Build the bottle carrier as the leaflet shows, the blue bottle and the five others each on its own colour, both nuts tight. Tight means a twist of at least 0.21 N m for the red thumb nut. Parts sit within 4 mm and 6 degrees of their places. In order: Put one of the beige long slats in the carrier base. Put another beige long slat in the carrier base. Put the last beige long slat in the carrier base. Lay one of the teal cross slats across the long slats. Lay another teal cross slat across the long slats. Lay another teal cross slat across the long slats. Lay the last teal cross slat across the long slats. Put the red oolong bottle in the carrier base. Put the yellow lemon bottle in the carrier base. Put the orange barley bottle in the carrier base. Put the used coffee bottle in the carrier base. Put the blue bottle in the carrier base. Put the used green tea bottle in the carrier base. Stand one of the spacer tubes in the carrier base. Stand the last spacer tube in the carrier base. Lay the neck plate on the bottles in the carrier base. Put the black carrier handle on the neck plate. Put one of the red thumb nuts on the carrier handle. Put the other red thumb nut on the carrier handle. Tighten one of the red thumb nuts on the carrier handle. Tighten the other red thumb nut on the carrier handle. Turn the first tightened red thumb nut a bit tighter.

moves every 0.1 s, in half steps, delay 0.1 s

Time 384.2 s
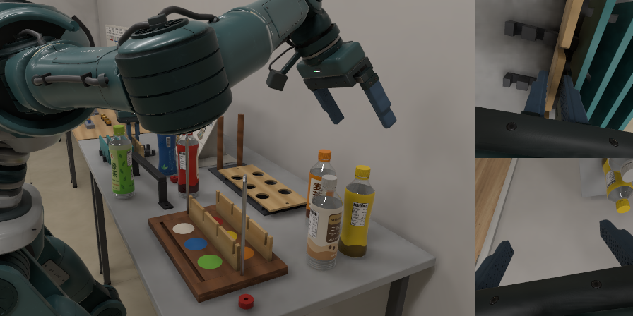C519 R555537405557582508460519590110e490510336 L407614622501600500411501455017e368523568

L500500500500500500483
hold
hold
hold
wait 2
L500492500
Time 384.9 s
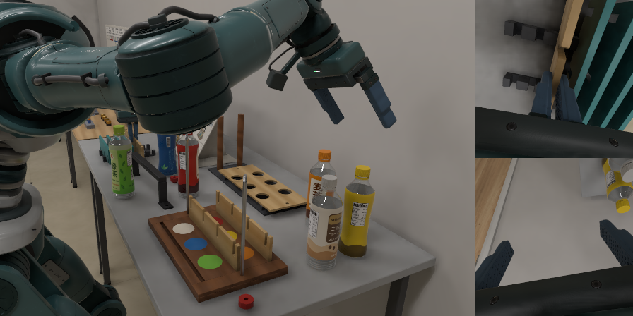C519 R555537405557582508460519590110e490510336 L407614622501600500411501455007e368523568

L500476500
L500456500
L500440500
L500426500
L500414500
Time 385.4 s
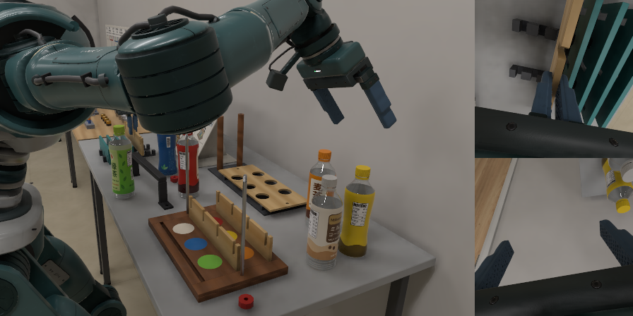C519 R555537405557582508460519590110e490510336 L406602622501600500411501455007e362520567

L502416500
L500434500
L500460500
hold
hold
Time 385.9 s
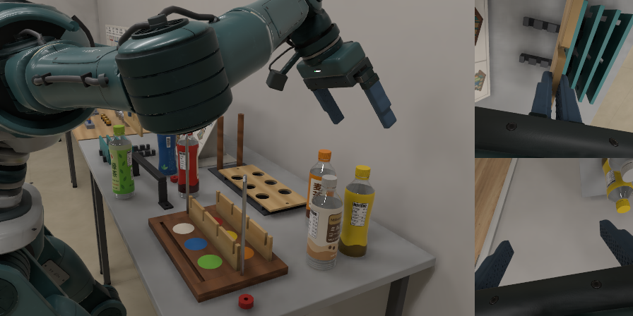C519 R555537405557582508460519590110e490510336 L406588622501600500411501455007e358518565

hold
hold
B499499500
B493496500
B484489500
B472481500
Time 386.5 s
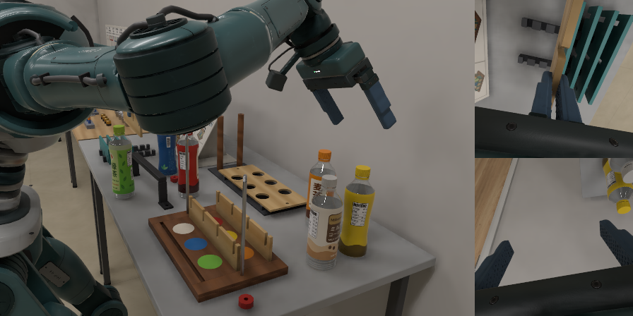C519 R553537402557582507460519590110e488510333 L405588619501600500411501455007e356518563

R497498494500500500500 B462473501
B456469501
B454467501
B455468500
B459471500
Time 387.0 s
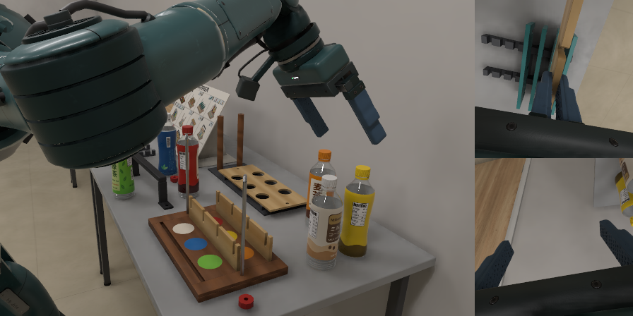C519 R540537378557582507460519590110e476510310 L392588595501600500411501455007e343518539

B466477500
B476484501
B488492501
hold
L502502502
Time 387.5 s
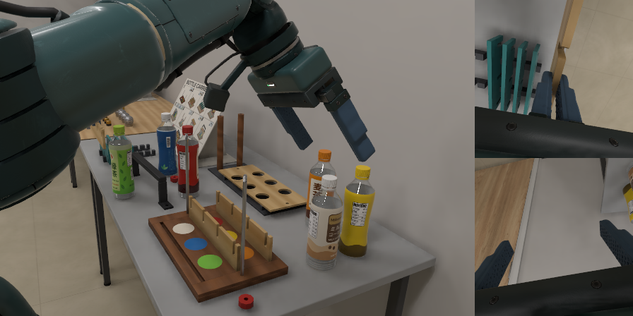C519 R534537367557582508460519590110e469510298 L385588583501600501411501455007e337518527

hold
hold
hold
hold
L503494481
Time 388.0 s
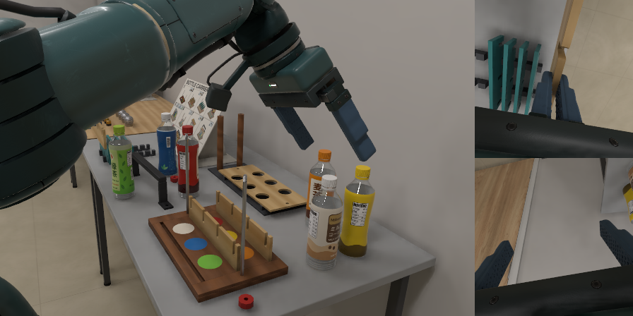C519 R534537367557582508460519589110e470510298 L385588584501600500411501455007e337518527

L505488459
L510488429
L514494404
L517502384
L517506373
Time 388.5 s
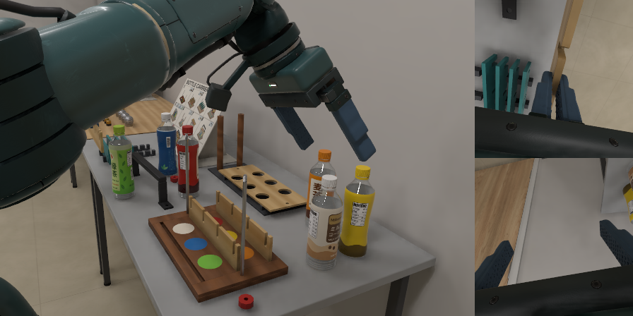C519 R534537367557582508460519590110e470510298 L388586564501600501411501455007e325520522

L519510369
L519510369e475510482
L521512369e484510489
L525512368
L533514369
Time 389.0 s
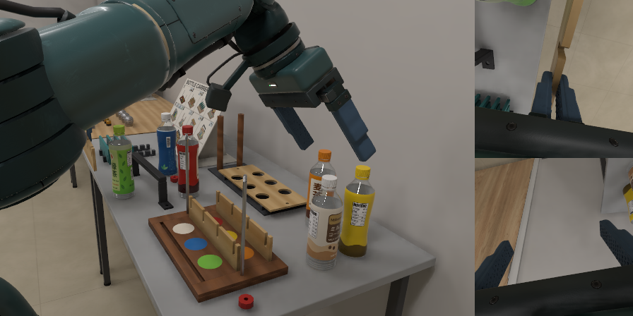C519 R534537367557582508460519590110e470510298 L393589530501600501411501455007e319522518

L540512374
L549512378
L557514379
L566514386498500500500
L573512390e649486542
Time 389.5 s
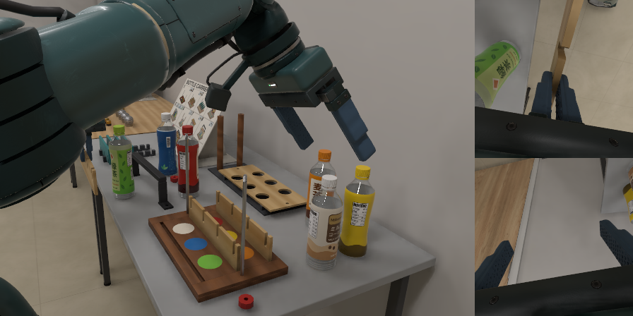C519 R534537367557582507460520590110e470510298 L406592499500600501411501455007e339519528

L582512397e666486525
L589512404e672492508
L597512411e670502486
L604512416e659506471
L608512421e645510456
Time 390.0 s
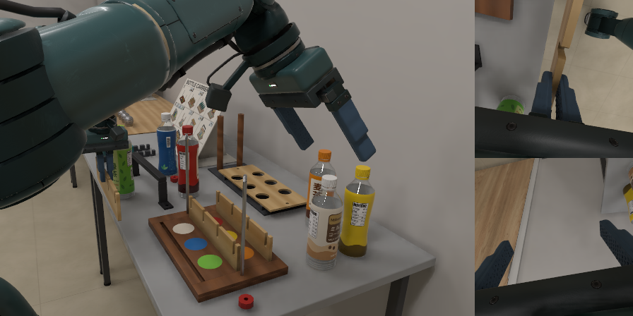C519 R534537367557582507460520590110e470510298 L429596474500600500411500455007e383518528

L611512425e631510446
L612512429
L612512431
L610516431
L609518435
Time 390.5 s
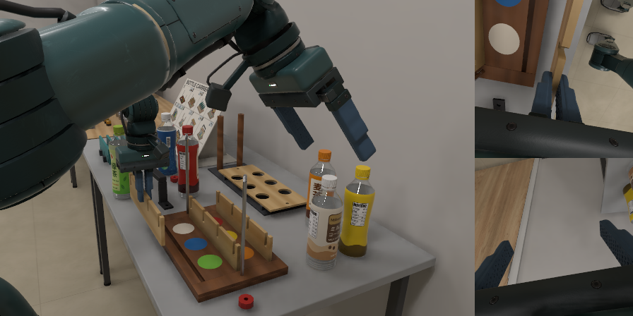C519 R534537367557582507460520590110e470510298 L457599454499600500411499454007e413522511

L592520444
L572522458
L543528477
L521530494
L507522503
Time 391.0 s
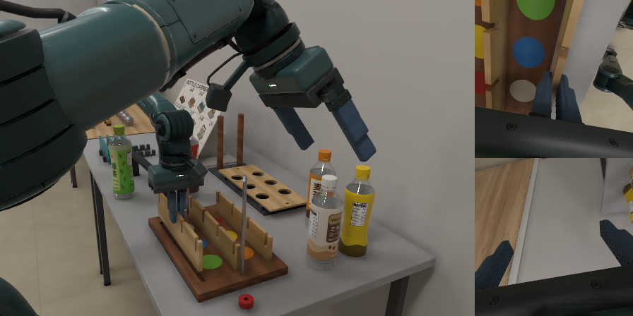C519 R534537367557582508460519590110e470510298 L473606444500600500411499454007e424528498

hold
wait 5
L500498502
hold
hold
hold
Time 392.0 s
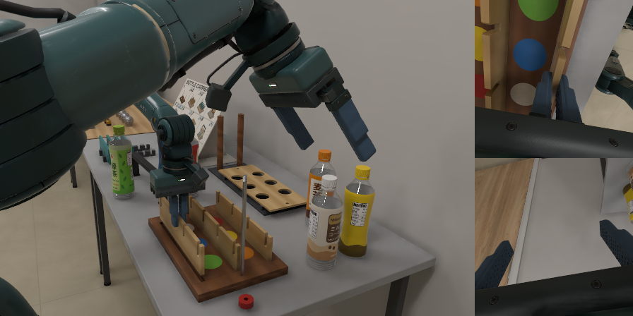C519 R534537367557582508460519590110e470510298 L473607445500600500411500454007e424529498

L502512500
L502524500500498500500
L500528498
L500522498
L500512500
hold
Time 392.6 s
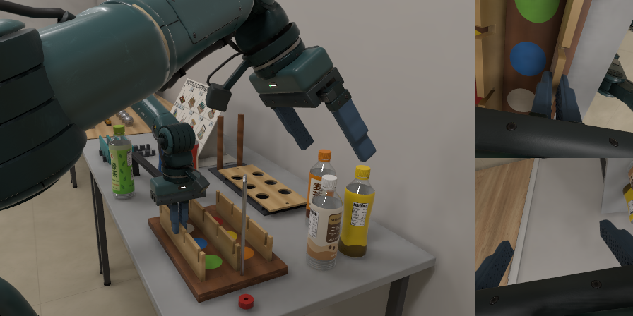C519 R534537367557582508460519590110e470510298 L473612445500600499411500454007e425532497

hold
L500502500500500500513
hold
hold
hold
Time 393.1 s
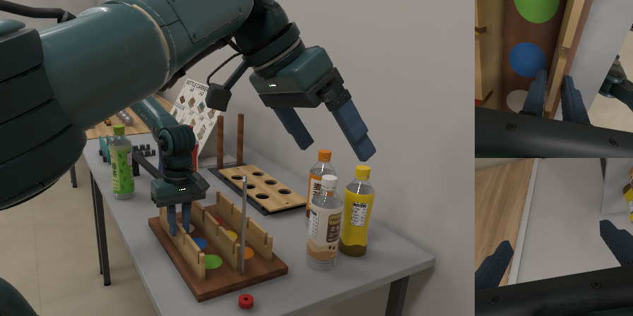C519 R534537367557582508460519589110e470510298 L473612445500600499411500454020e425532497

L500488500
L500468500
L496454503500498500500
L491452508500494500500
L475460520498484500497
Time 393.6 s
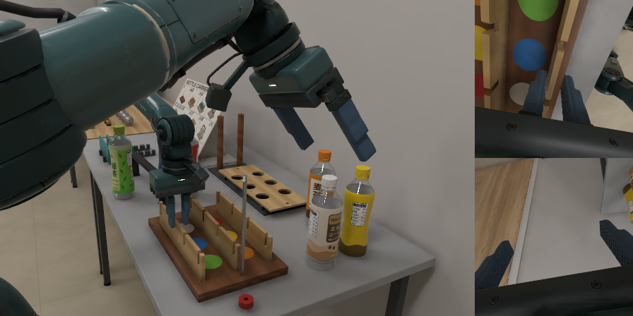C519 R534537367557582508460519590110e470510298 L472604445500600500412500452020e424527499

L453472534498472500500
L430482552498458498500e441478569
L410486568497446496500e418480581
L399488576495440497500e398486584
L395490578496438499500e385492578
